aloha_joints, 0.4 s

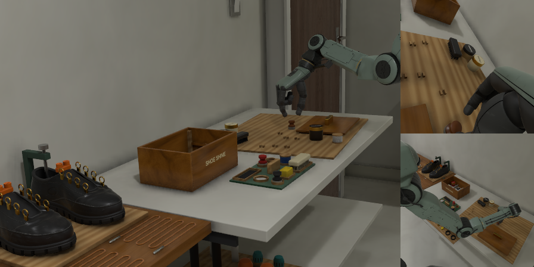R joints 34 31 75 35 -93 -66, 642 -230 74, -1 0 -100, 78 62 0, 19, tips 20 30 148, 20 83 150, 8 53 89, -13 49 80. Torso joints 645. Base. Camera 85 1625 481, 44 -87 -24, -90 -44 -5
[0.592, 0.534, 1.311, 0.611, -1.617, -1.160, 0.16, 0.020, 0.030, 0.148, 0.020, 0.083, 0.150, 0.008, 0.053, 0.089, -0.013, 0.049, 0.080, 0.645, 0.000, 0.000, 0.000]

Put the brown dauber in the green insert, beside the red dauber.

[0.589, 0.529, 1.311, 0.606, -1.609, -1.163, 0.16, 0.020, 0.030, 0.148, 0.021, 0.082, 0.150, 0.008, 0.052, 0.089, -0.013, 0.049, 0.079, 0.644, 0.000, 0.000, 0.000]
